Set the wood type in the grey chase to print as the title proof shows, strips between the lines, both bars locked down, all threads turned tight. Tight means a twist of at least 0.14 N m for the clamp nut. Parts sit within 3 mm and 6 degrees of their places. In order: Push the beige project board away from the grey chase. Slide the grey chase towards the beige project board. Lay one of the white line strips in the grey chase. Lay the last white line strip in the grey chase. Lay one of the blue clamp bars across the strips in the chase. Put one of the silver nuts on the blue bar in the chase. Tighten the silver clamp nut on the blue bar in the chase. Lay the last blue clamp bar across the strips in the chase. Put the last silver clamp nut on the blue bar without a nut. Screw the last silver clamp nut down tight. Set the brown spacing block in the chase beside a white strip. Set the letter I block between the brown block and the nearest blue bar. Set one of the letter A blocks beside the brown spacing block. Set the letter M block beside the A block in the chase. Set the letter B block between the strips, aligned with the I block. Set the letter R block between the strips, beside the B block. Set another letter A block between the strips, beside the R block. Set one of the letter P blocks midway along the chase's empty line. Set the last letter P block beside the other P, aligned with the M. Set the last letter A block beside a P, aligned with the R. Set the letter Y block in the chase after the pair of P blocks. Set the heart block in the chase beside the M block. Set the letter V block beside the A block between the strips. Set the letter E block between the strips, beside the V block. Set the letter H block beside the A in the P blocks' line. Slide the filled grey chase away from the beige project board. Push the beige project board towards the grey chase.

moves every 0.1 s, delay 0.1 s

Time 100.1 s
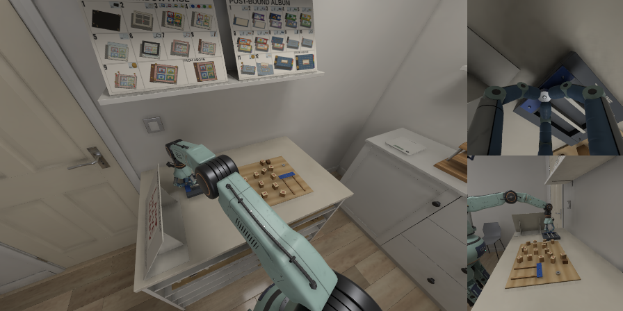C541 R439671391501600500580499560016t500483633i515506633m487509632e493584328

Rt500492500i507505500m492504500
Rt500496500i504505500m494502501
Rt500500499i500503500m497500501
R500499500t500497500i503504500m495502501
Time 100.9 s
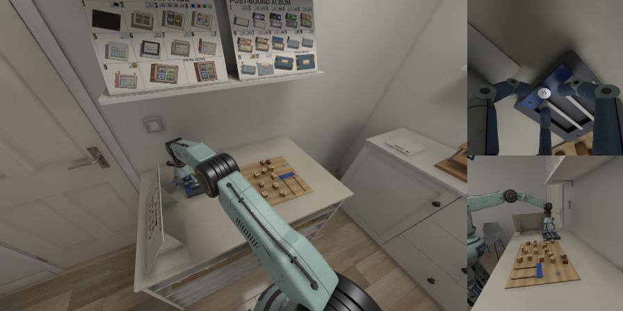C541 R441668391501600500579499562044t500469633i526515633m474515633e494582328

R547483506500490500500
R559492508500487500500
R563497509499486500500
R563498509499485500500
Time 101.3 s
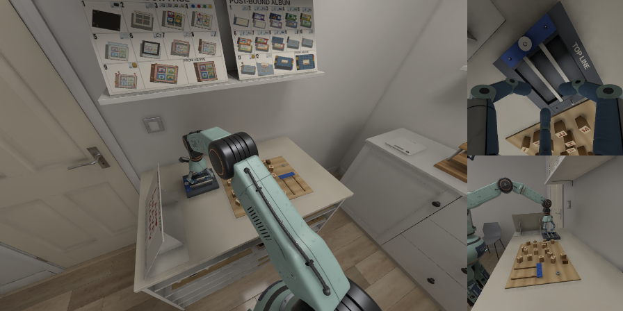C541 R462662394500600500567500574047t500468633i527515633m473516633e504565328

R563499509500484499500
R563499508500483499500
R563500508500482499500
R562500509500482500500
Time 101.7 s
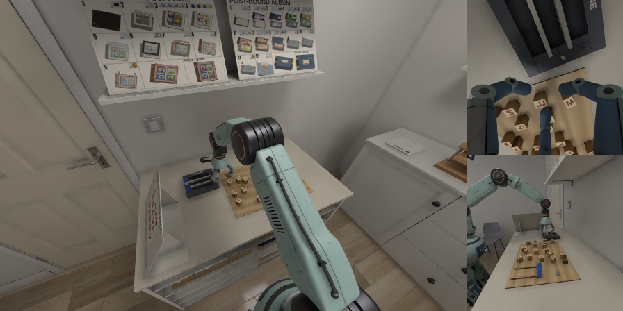C541 R490662398500600500546500589047t500468633i527516633m473516633e518555330

R563500509500482500500
R563499509500482499500
R563500509500482499500
R563500509500482499500
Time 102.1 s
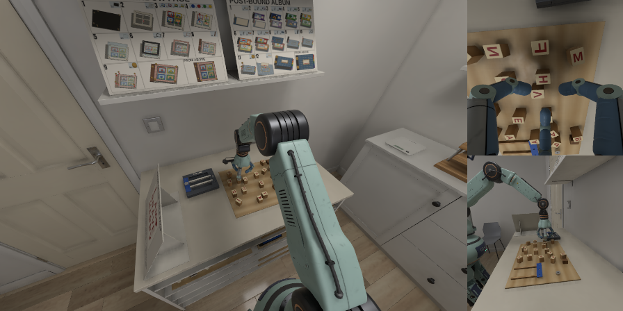C541 R518662403500600500520500598047t500468633i527516633m473516633e532550332

R562500509500483499500
R564500509500483499500
R562500508501483499500
R563500509501484499500
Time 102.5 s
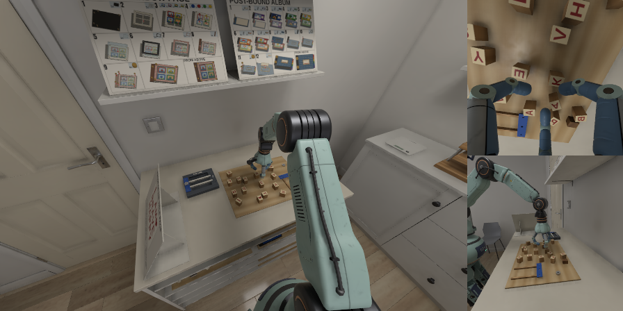C541 R546662407500600500494500600047t500468633i527516633m473516633e546550335

R563500509500485499500
R561501509500487500500
R554504508500490500500
R543507506500492499500
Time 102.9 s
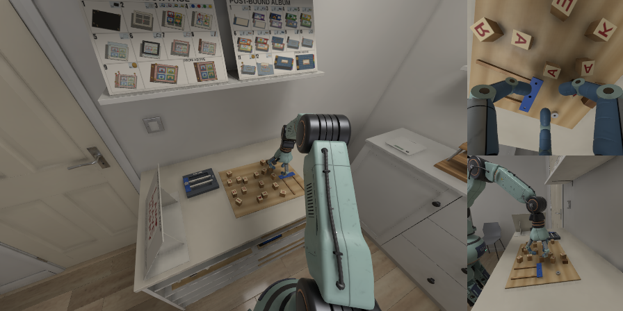C541 R574662411499600500472500596047t500468633i527516633m473516633e560554337

R526508503500495499500
R511507501501498499500
R503505501501499499500
hold
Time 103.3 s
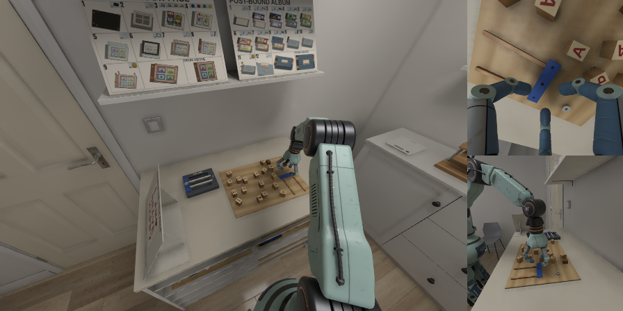C541 R584665412500600500466500594047t500468633i527516633m473516633e566559339

R500500500
hold
hold
hold
R500507501
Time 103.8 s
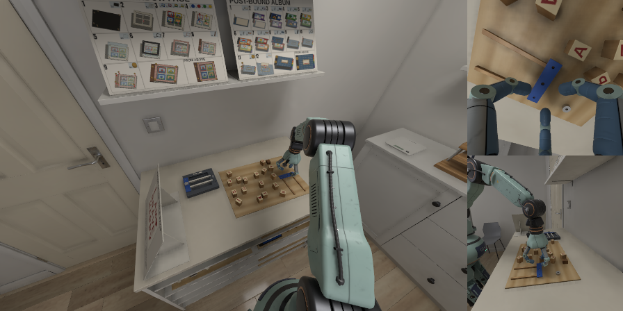C541 R584665412500600500466500594047t500468633i527516633m473516633e566559339

R501515502
R501517502
R500514502500499501500
R500512501
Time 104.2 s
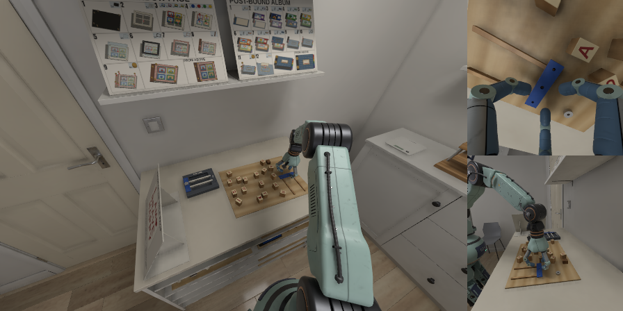C541 R584670413500600500466500594047t500468633i527516633m473516633e567562340

R500510500500500500500
R500508500
R500506500
hold
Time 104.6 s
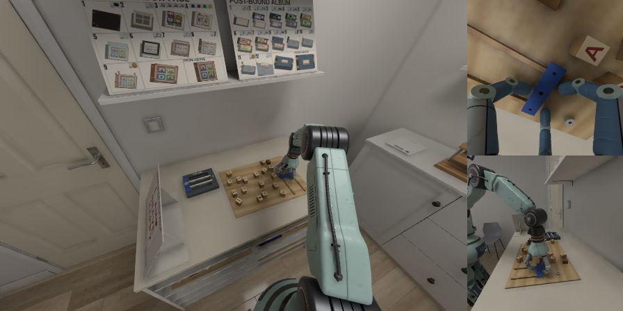C541 R584675413500600500465500594047t500468633i527516633m473516633e567566342

hold
R500500500t500504500i495498500m504497500
hold
Ri495497500m504497500
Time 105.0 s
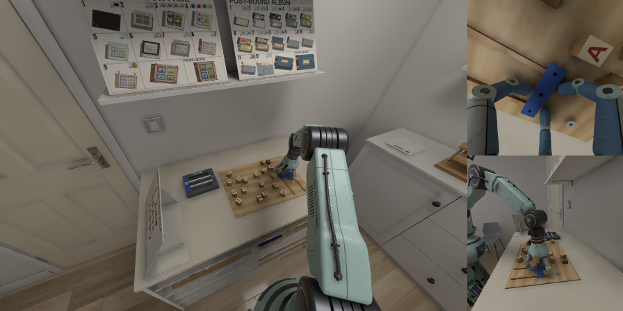C541 R584676413500600500465500594043t500470633i525515633m474515633e567566342

Rt500506500i496497500m504497500
Ri496497500m504498500
Rt500505500i496497500m504498500
Rt500499499i500500499m505497499
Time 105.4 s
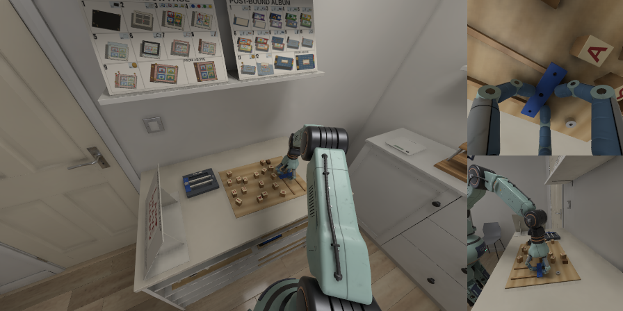C541 R584676413500600500465500594033t500475634i521513633m479513633e567566342

hold
Ri501500499m505496499
Rt500503499i497498499m501499499
Rt500505498i495496498m502498498
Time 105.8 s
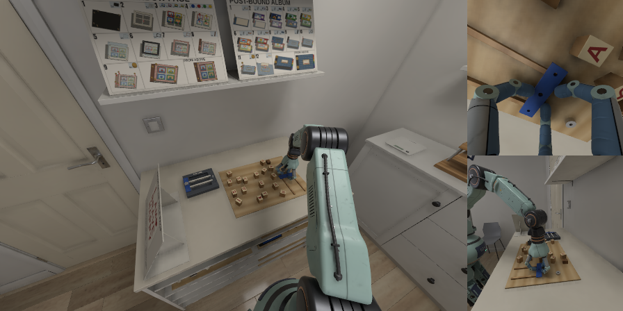C541 R584676413500600500465500594031t500473633i521512632m483511633e567566342

hold
hold
Rt500504499m501497499
Ri499496499
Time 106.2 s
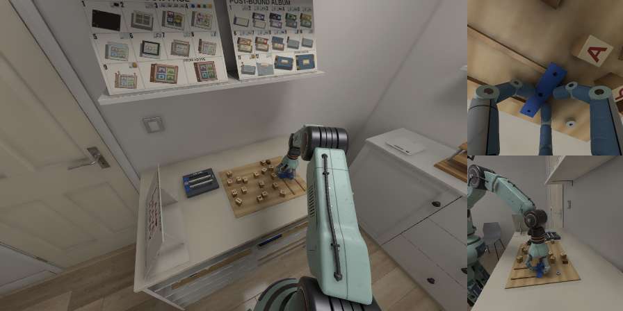C541 R584676413500600500465500594029t500474632i518512632m483512632e567566342

hold
hold
R500496500
R498489500500498500500
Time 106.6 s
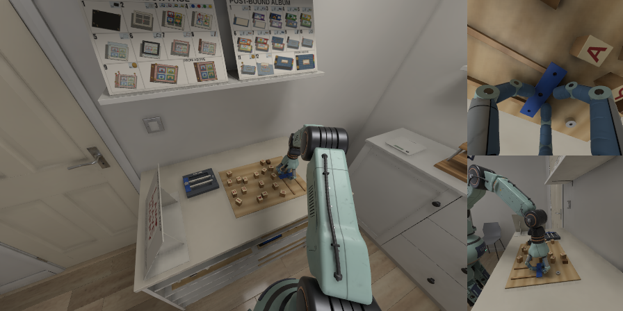C541 R584675413500600500465500594029t500474633i518511632m484511632e567566342

R490476500500493500500m500496499
R478467499500488499500i497498498m502497498
R459473497500483499500
R444485496500479499500
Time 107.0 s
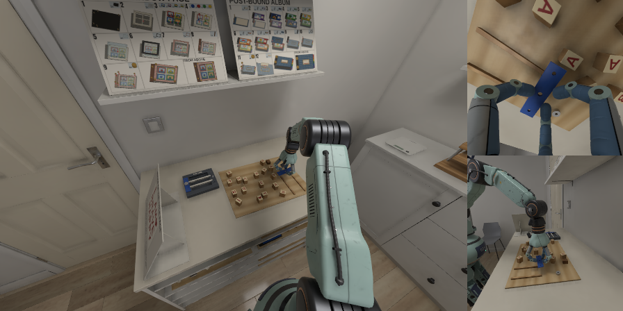C541 R577664413501600500453500588028t500474633i517511632m484511632e564559339

R438494496500476498500
R437498496500475498500i500498500
R436499497500473499500
R437500496499471499500
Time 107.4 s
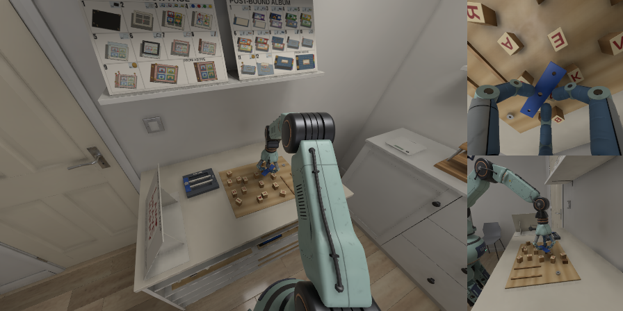C541 R546662410503600501421502561027t500474633i516511631m484511631e546553336

R436500496499471499500i499498499
R435500496499471499500
R436500496500471498500
R437500496500472498500
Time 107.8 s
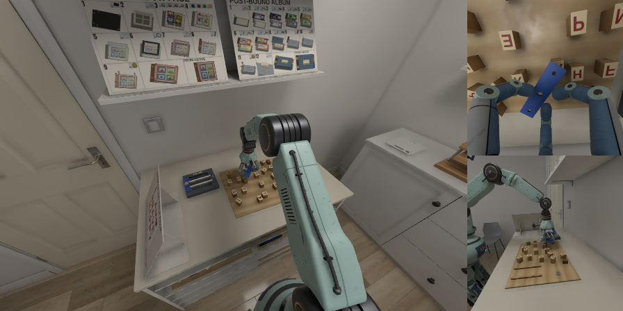C541 R521662409505600502403505526027t500474633i516511631m484511631e536554335

R436500496499472498500
R437501496499474499500
R437501496499476499500
R439502496499479499500
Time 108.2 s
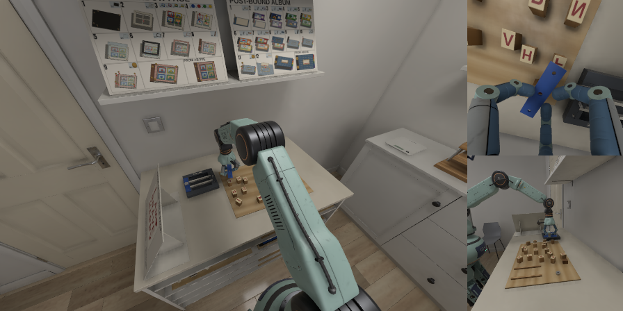C541 R493662407507600503402508484027t500474634i516511631m484511631e521559334

R447506496499483499500
R460510497499488499500
R478511499500493500500
R493510500
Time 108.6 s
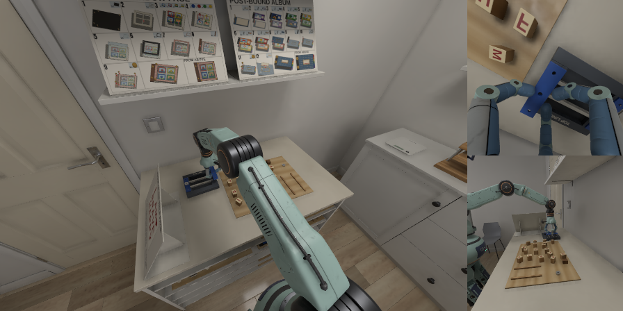C541 R473665405509600503408510462027t500474633i516511631m484511631e509570334

R500505500
hold
hold
R500504500500500499500
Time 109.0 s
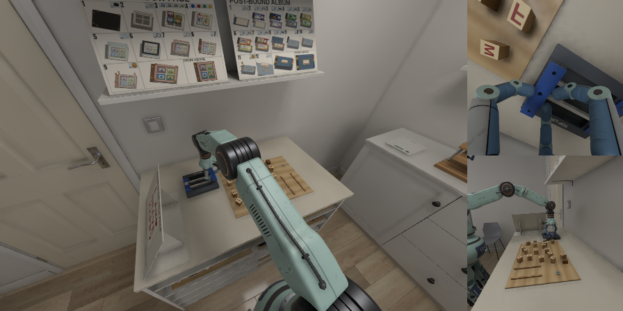C541 R472667405508600504408509461027t500474634i516511631m484511631e507572334

R500508499500499498500
R500508499
R500506500
R500505500
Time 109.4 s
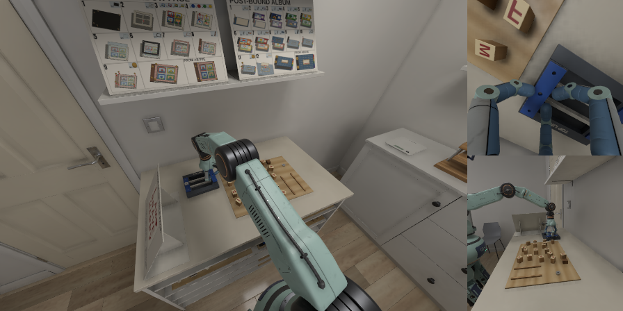C541 R472670405510599504409511460027t500474634i516511631m484511631e507574334

R500505500
R500505500
R500505500
R501505500
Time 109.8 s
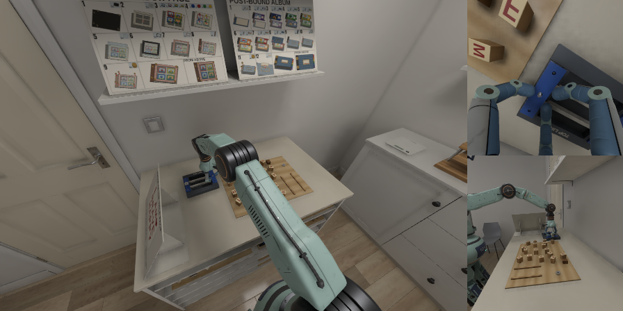C541 R472672405510599504409511460027t500474634i516511631m484511631e507575334

R501504500
R500502500
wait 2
Rt500504498i500498500m500498500
Rt500502499i503500501m496500501
Rt500499499i507502501m493502501
Rt500498500i508503502m492503502
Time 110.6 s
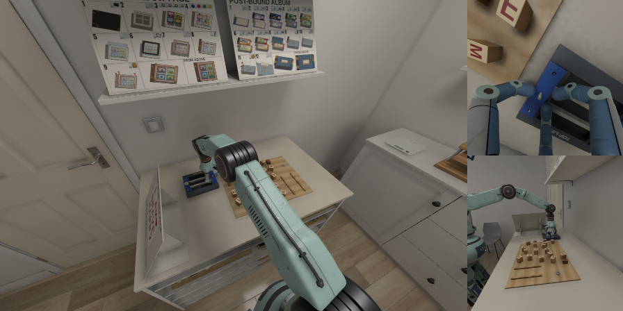C541 R472673405510599504409511460027t500474633i516511631m484511631e506576335

Rt500498500i507503501m493503501
R500501500i505502501m494503501
Ri504502501m494502501
hold
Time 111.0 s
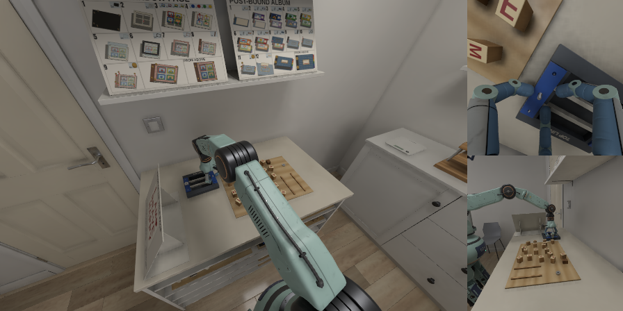C541 R472673405510599504409511460038t500472633i523514632m477513632e506576335

Ri503501502m496502502
hold
hold
R500497500500501499500t500505500i497498501m503499501
R503491501500503499500m504498501
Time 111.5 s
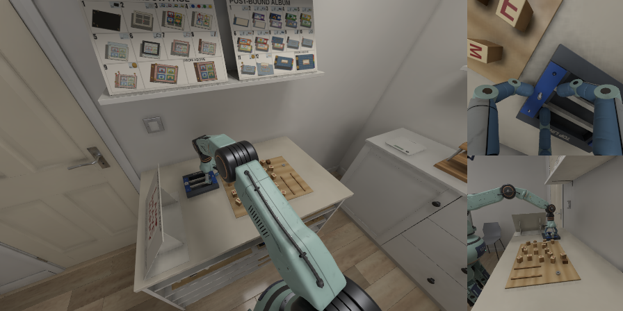C541 R472673405510599504409511460041t500472633i525514632m474515632e506576335

R515482504501508500500i496498500
R531477508501515501500t500499499i498499499m501499499
R547482512502523502500t500501499i496498498m504498498
R557492514503528502500t500499500i498499499m502499499
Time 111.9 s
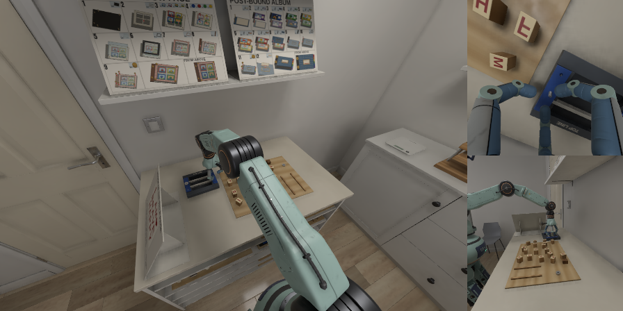C541 R479666407510599504405511472033t500476633i521512633m478513633e511570335

R561497515503532502500t500502499i496498498m505497498
R562499516503535503500t500499501i501500501m499500501
R562500516502536503500t500500501i501501501m500500501
R562499516502537503500t500500501
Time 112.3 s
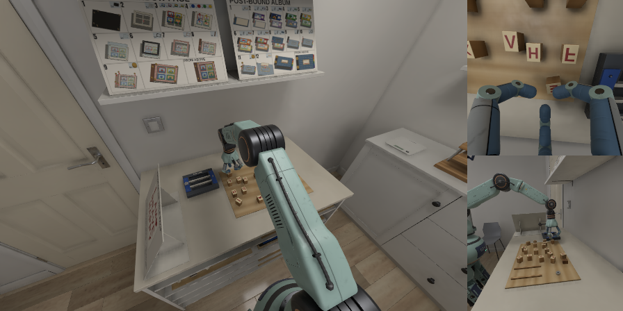C541 R505664414508600504402507520028t500477632i518511631m481511631e525563338

R561499516503538502500
R562500516503539502500
R561500515502538503500
R561500515502537503500
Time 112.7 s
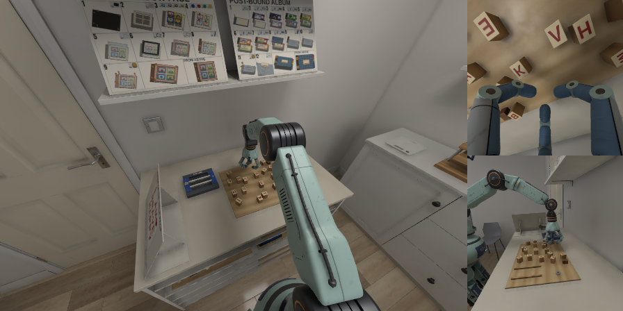C541 R536664422505600504435500576030t500477633i520512632m480511632e543564342

R561500516501536503500
R562500516501535503500
R561501515501532502500
R560501515501530502500
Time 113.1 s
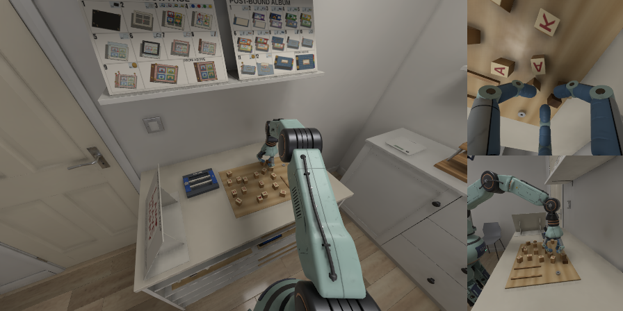C541 R559664428502600503479497598030t500477633i520512632m480511632e554570345

R553504514501524501500
R542507511501518501500
R525508506501511501500
R511508503501505500500
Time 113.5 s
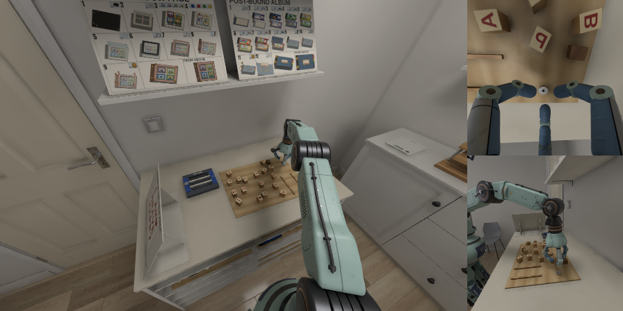C541 R582665434501600504517496599030t500477633i520512632m480511632e567584348

hold
R500501501
hold
R500501500
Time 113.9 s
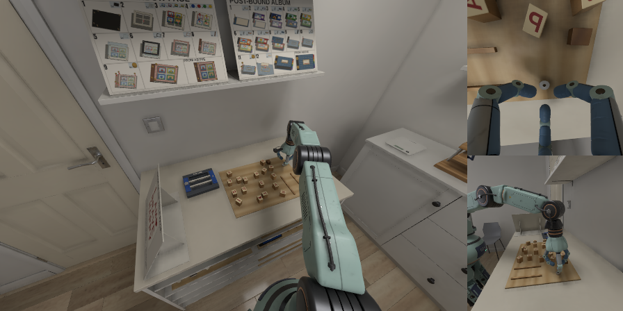C541 R585667435501600504521495598030t500477633i520512632m480511632e568588348

hold
R500500500
R500501500
R500507500
R500513500499500500500
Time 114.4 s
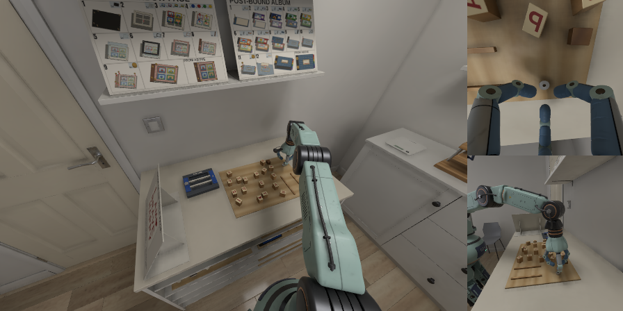C541 R585668435501600505521495598030t500477633i520512632m480511632e568588348

R501515501
R501514501
R500511500
R500509500
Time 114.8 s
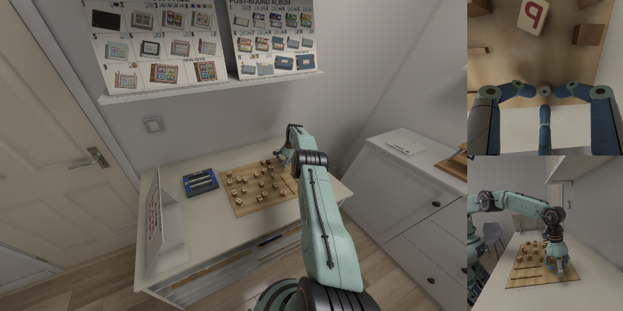C541 R586674435501600503521496598030t500477633i520512632m480511632e569594349

R500508500
R500506500
hold
hold
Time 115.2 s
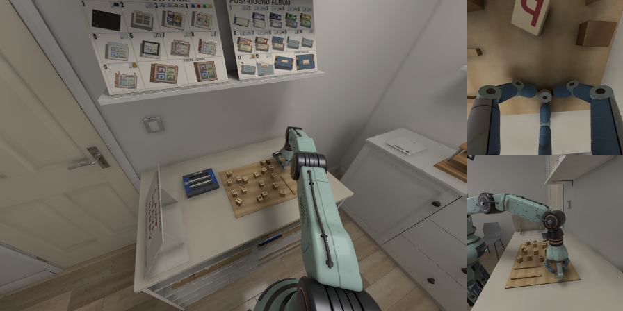C541 R585677435501600504521496598030t500477633i520512632m480511632e569596349

R500500500t500506500i496497500m504498500
hold
Ri496497500m504498500
Rt500504500i496498500m504498500
